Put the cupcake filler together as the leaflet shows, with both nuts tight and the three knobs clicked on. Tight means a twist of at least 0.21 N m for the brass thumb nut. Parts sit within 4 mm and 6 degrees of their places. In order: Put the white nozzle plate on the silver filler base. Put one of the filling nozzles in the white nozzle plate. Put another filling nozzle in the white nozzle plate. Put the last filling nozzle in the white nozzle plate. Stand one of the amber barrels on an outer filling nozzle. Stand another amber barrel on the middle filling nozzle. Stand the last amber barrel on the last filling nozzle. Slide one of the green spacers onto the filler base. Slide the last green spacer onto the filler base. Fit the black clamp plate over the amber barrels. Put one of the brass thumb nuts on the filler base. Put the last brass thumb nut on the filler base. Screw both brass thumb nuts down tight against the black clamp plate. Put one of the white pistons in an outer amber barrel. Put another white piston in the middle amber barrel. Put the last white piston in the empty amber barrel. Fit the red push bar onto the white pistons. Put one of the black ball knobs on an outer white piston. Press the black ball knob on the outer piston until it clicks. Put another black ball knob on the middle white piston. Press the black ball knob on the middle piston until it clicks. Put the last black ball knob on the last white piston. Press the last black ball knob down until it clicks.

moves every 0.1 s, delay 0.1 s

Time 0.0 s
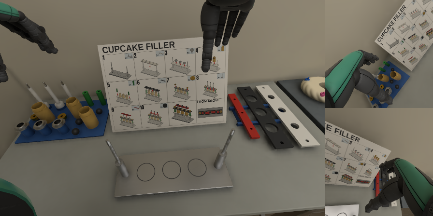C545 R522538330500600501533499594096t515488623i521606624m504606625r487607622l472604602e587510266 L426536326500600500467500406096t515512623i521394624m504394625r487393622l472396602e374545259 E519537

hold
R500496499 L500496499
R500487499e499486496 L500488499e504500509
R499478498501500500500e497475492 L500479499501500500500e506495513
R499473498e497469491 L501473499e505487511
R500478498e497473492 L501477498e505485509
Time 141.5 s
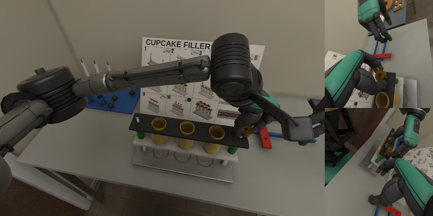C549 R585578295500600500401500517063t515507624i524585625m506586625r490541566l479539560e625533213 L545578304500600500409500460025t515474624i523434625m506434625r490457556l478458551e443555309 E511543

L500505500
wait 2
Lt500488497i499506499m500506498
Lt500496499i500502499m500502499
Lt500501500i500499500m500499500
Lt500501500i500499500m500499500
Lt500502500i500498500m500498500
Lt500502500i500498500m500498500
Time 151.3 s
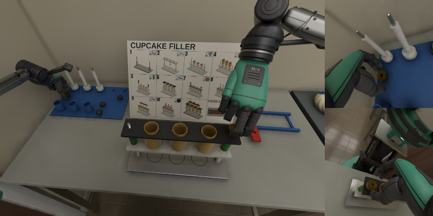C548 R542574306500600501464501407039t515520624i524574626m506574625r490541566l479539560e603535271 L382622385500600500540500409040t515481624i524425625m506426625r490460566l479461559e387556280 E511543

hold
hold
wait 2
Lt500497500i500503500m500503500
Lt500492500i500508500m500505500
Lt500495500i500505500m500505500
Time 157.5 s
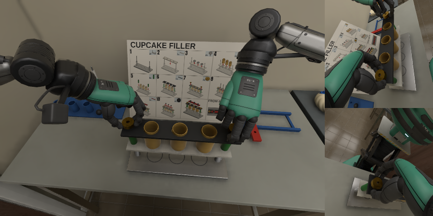C549 R542581305500600501464501407033t515523625i524571626m506571626r490540566l479539559e603538270 L473581312500600500408500461025t515473624i524434625m506433625r490457556l478458551e376539267 E511543

R500499500500506500500t500504499i500497499m500497499 L500501501501528500500t500499500i500501500m500501500r500501500
R500500500499513500500t500502500i500498500e507497493 L500501501501543500500m500501500
R500500500500529500500i500498500m500499500 L500501501500551500500
R500500500500543500500t501502500i500499500 L500500500500552500500
R501500499500550500500t501507498i499497499m500497499r500501499 L501500500501552500500t499498499
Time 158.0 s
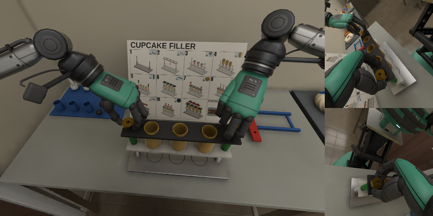C549 R542581305501600500437501422027t514525625i524568626m506568625r490540566l479539559e607538266 L473581312500600499403501526027t516474624i524432626m506433625r490458556l478458551e381547275 E511543

R501499499500551500500t502510498i499496499m500496499r500500497l501500497e526496462 L501501500501553501500
R500499499500552500500t501506498i499497499m500497499 L500501500501553501500i499503499e539513536
R500499500500552500500t502504499m500498499r500500497 L500500500501552501500t498497500m500502500e536501533
R500499500500551500500t502503499i500498499m500499499r500500497l500500498 L499500500501552501500t499499500m500501500r500502510l501503509e531484530
R500499500501551500500t502504499r500501498l500501498 L499501500501549501500t500494499i499504499m500503499r500502509l501503508e525473526
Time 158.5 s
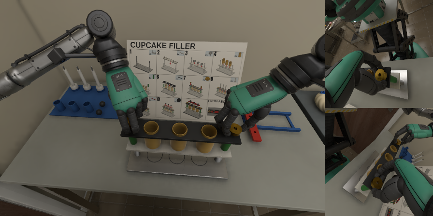C549 R542581305501600499400501504026t514526624i524568625m506567625r490540562l479539556e619536247 L474581312500600500466500594027t515475624i524433625m506433625r490458556l478458551e400555294 E511543

R500499500501550500500t501507498i499496499m500498499r500501498 L499500501500531501500t501489497i499506499m500505498r500500504l501501504
R499499499500550500500t501511498i499494499m500495499r500501498l500501498 Lr500500497l501499497e505491506
R499499500500549500500t501513497i499492498m500494498r500501497l500501498 L499501501500502500500t500491498r500500497l501499497
R499499500500548500500t502513497l500501498 Lt500492499m500504499r500500497l501500498
R499499501501533500500t502512497i499494498r499501498l500501498 L499500500t500493499r500499497l500500498
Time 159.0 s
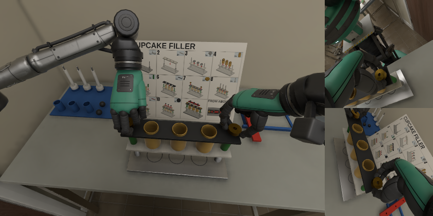C548 R542581305500600499441501581024t514527624i524567625m506567625r490541559l479541553e624534234 L474581313500600499503501600025t515473624i524433626m506433625r490460561l479460555e407548301 E511543

R499499501501515500500t503510498i499495499m500496499r499501498 Lt500494499i500505499m500504499
R500499501t503509498i499496499m500497499 Lt500495499i500504499m500503499r500499498l500499498
Rt503508498i499497499r500501499l500500499 Lt500497499i500503499m500502499r500499499
Rt502507499i499497500m500498500 L499500501500499500500t500498499i500502499l500499500
R499499501499497500500t500503500i500499500m500499500 L499500501500497500500t500499500i500501500m500501500
